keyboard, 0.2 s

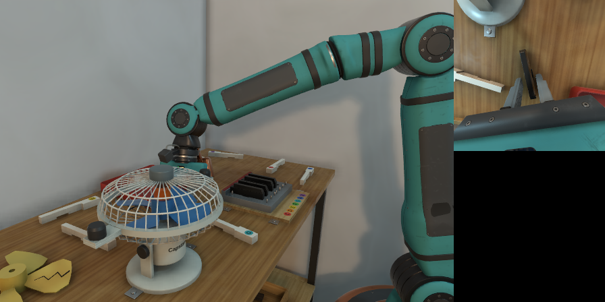R -107 349 700, -5 96 -29, -98 0 18, 28. Camera 373, 1 27 96, 100 -2 0

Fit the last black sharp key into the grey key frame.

> f1
